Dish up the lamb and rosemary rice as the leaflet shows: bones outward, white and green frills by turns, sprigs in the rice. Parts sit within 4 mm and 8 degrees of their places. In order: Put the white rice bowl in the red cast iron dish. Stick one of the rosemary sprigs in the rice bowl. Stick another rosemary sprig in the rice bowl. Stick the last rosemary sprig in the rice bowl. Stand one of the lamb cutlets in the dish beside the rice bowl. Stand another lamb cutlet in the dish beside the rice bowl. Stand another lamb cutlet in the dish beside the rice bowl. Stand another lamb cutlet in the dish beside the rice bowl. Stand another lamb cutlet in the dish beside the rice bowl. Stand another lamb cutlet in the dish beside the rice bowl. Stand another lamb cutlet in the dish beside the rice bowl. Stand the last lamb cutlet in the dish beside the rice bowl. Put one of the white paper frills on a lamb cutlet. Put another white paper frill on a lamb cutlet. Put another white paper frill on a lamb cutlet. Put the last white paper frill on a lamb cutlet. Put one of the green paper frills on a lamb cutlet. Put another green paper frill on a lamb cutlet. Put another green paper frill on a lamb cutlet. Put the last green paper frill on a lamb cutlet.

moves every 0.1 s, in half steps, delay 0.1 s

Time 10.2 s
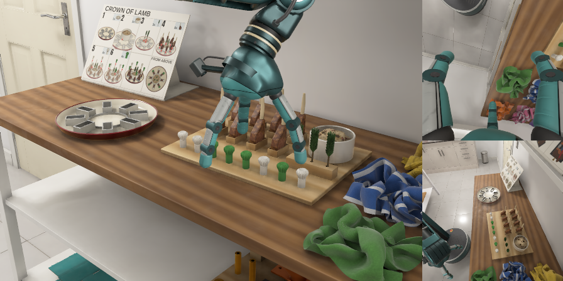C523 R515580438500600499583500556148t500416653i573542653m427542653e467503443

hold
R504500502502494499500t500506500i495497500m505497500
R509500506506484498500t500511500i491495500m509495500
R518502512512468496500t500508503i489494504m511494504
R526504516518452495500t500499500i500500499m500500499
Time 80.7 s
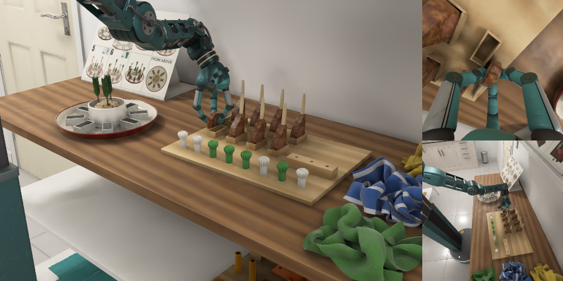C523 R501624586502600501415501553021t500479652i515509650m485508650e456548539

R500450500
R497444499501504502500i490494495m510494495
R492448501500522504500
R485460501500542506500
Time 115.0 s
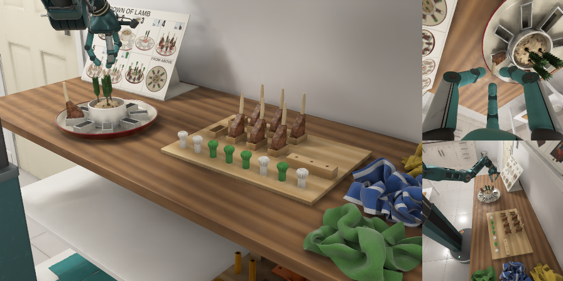C523 R421594632497600502444500417031t500476652i521512653m479512653e419544550

R612452461489534500500
R625464456489540500500
R628474453491542499500
R628480453492544497500
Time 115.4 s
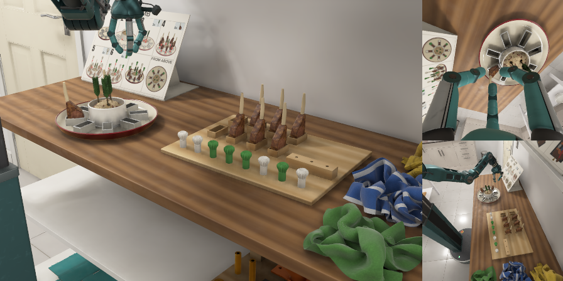C523 R442584624496600497427495432032t500476652i521512653m479512653e428544550

R627486451492544497500
R629488450497544497500
R628490448499544496500
R625494447502544495500
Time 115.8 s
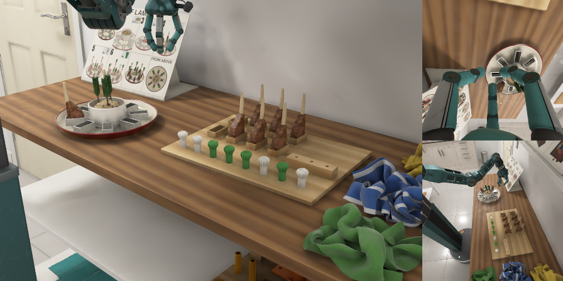C523 R468580614496600494410494457032t500476652i521512653m479512653e440543549

R625494447503544492500
R625496447505544492500
R627498447507544491500
R627502445512542491500
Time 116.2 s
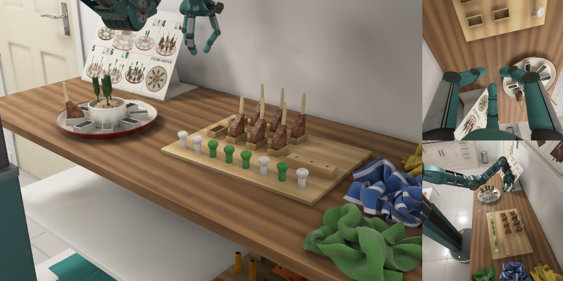C523 R494579604499600498401499487032t500476652i521512653m479512653e452543545

R625508445513542491500
R620518445515540488500
R615528447514536486500
R591544458511528489500
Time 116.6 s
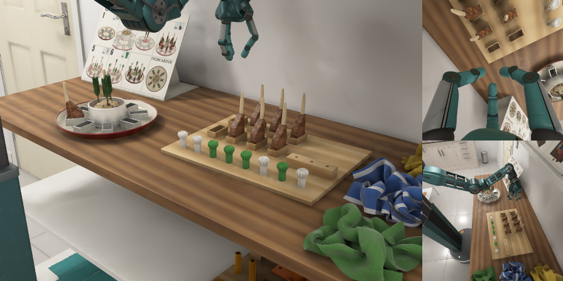C523 R520581593506600506402505517032t500476652i521512653m479512653e464543539

R564554471508520493500
R535554484505512496500
R515546494503506497500
R504526499
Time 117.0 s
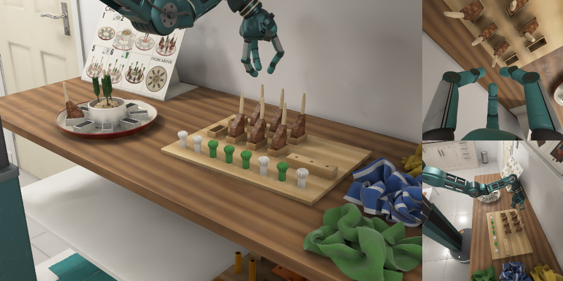C523 R534590586512599511406508533032t500476652i521512653m479512653e469543535

hold
hold
R500522500t500503500i497498500m503498500
R500544500499498498500t500505500i495497500m505497500
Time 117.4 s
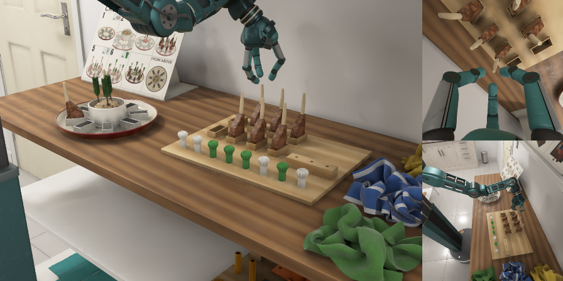C523 R535594586513598511406509534032t500476652i521512653m479512653e469544534

R499552498m505497500
R500542500t500505500i495497500m506497499
R500526500t500505500i495497500m506497499
R500510500t500505500i495497500m505497500
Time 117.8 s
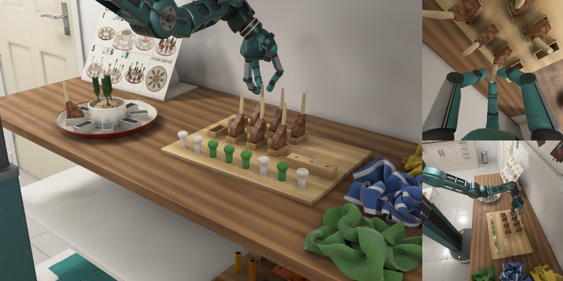C523 R535603586514598511406509533021t500481652i516509653m484509653e469545534

Rt500505500i495497500m504498500
Rt500505500i495497500m504498500
Rt500505500i495497500m505497500
Rt500501500i498499499m501499499
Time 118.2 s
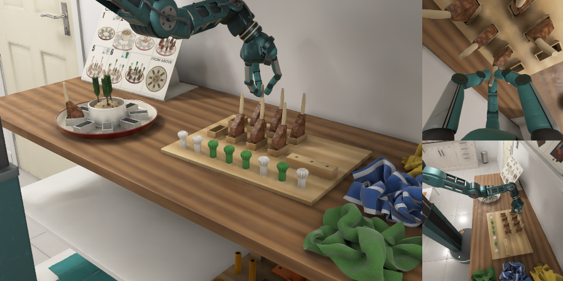C523 R535604586514598511406509533009t500487653i511506653m489506653e469545534

Rt500507496i489494493m511494493
Rt500515491i480488485m520488485
Rt500521487i474485479m526485480
Ri475486481
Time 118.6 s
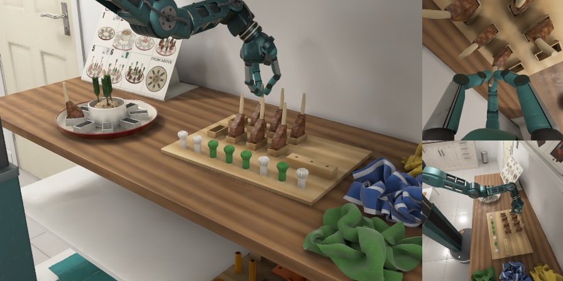C523 R535604586514598511406509533005t500489652i509505652m491505652e469545534

R500496500
R500482500t500519488m524486482
R498466501
R489448504500496500500
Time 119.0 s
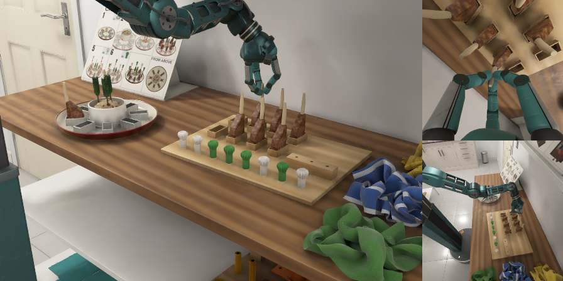C523 R535603586514598511406509533003t500489652i508505652m492505652e468545534

R473438513498492501500
R443436524497482503500
R416442537496472506500
R395454545496462506500
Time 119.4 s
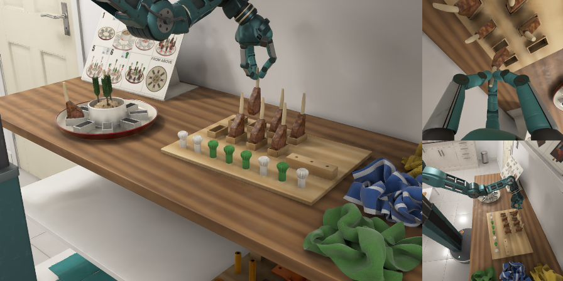C523 R529591588513599511404509527003t500489651i508505652m491505652e466546534

R384464549495458504500
R378474549495454504500
R378480549497454503500
R375486548499452503500
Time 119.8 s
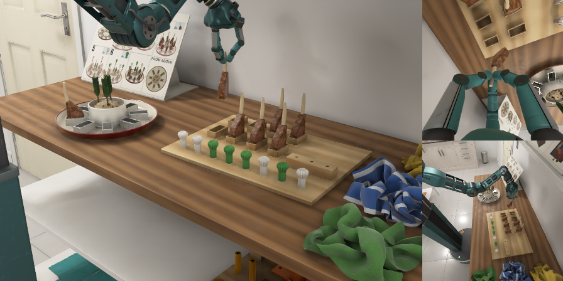C523 R507583598507599511400507499003t500489651i508505652m491505652e455551537

R376488546499450503500
R375490544499448503500
R377492543501448502500
R376494539502448499500
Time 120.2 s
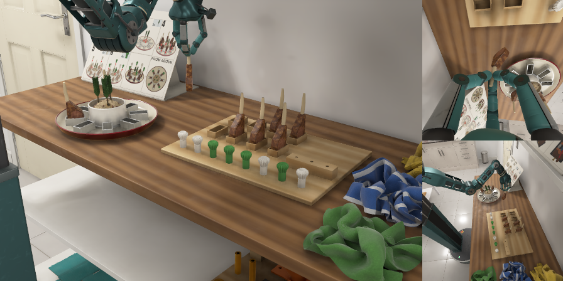C523 R481581607502599511407506465003t500489651i508505652m491505652e444554538

R376494539504450499500
R375496538506450500500
R372498535508448499500
R372500530507450497500
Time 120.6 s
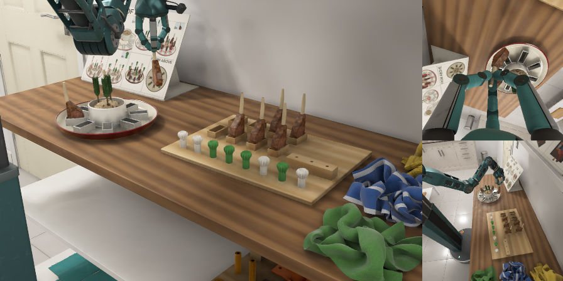C523 R455580616499599513425508434003t500489651i508505652m491505652e434556539

R371502526507452497500
R369508521506456500500
R368516514503460503500
R374528506500464504500
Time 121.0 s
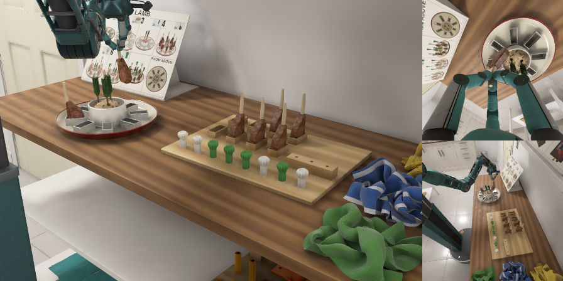C523 R428580621496598517452513413003t500489651i508505652m491505652e424558538

R382538499496470506500
R405552492495478504500
R434558491494486500500
R465556492496492500500
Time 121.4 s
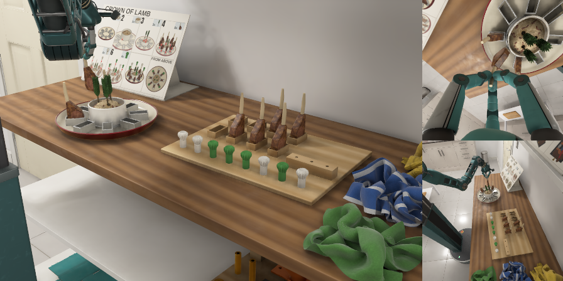C523 R404588621490599513472510405003t500489651i508505652m491505652e416558537

R486544497497496499500
R499526498
R501510497
hold
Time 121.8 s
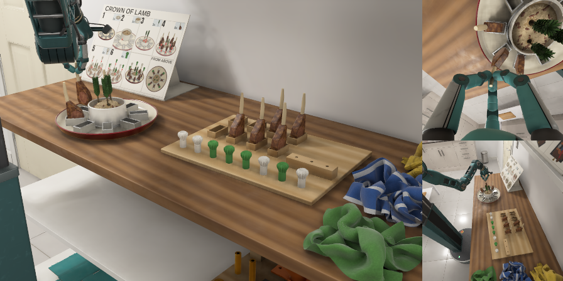C523 R400597620491599510476507403003t500489651i508505652m491505652e414559535

hold
hold
Ri477486482m524485481
R501500502498502501500t500519488m524485481
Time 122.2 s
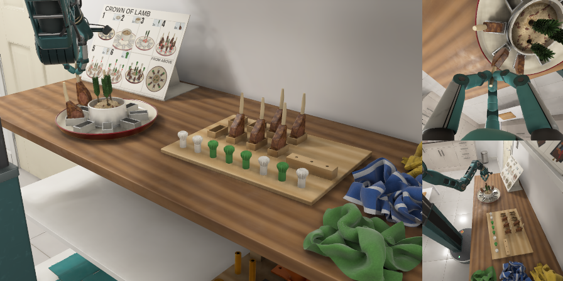C523 R400598620490599510476507403003t500489651i508505652m491505652e414560535

R501504504496508500500m524485481
R501506504496510500500m524485481
R501510502i477486483m524485482
R498510501m523485482
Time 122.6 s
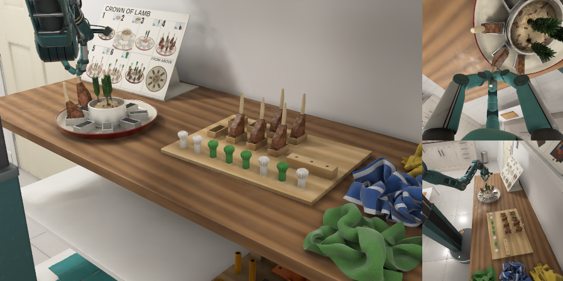C523 R400599621491599508471505404003t500489651i508505652m492505651e413558536

R500512500m523485482
R500512500m524485481
R502512499m524485481
R500512500m523485482
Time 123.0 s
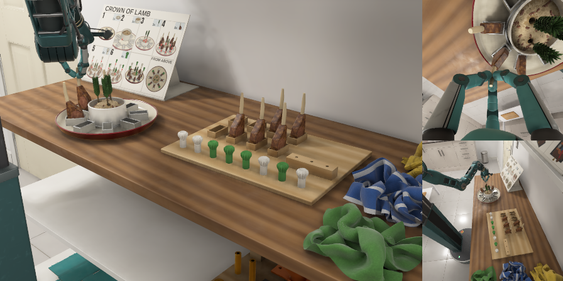C523 R400601621491599508471505404003t500489651i508505652m492505651e413559536

R500512500m523485482
R500512500m523485482
R500510500m523485481
R500510500m523485481
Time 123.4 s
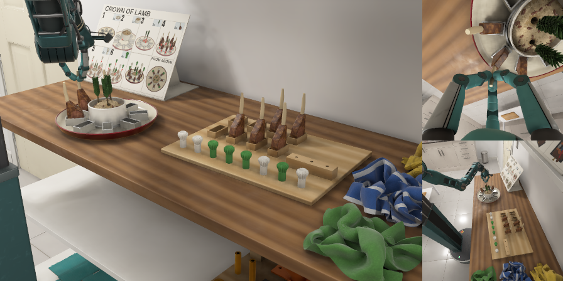C523 R400604621491599508471505404003t500489651i508505652m492505651e413559535

R499512498m523485482
R501510497m523485482
Rm523485482
R500500500m523485482
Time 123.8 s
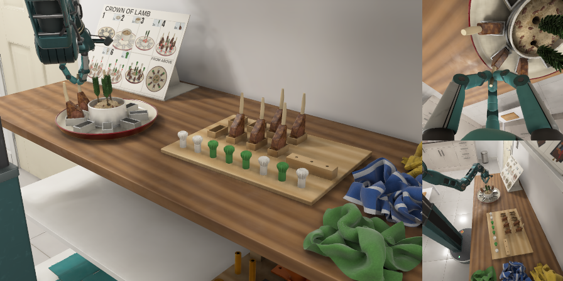C523 R400606621491599508471505404003t500489651i508505652m492505651e413559535

Rm523485482
Rm523485482
Rt500510494i488492492m512492492
Rt500501500i499500500m501500500
Rt500499500i501500500m499500500
Rt500499500i501501500m499501500
Rt500498499i501501499m499501499
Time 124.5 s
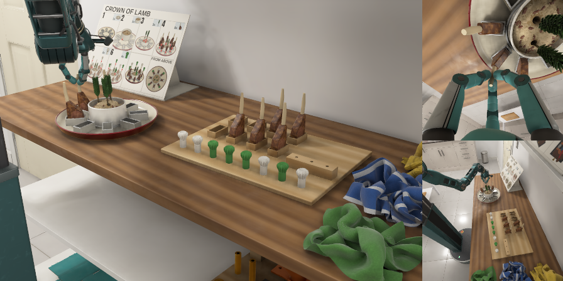C523 R400606621491599508471505404007t500487652i510506652m490506652e413559535

Rt500498499i502501499m498501499
Rt500497499i502501499
Rt500498500i502501500
Rt500500501
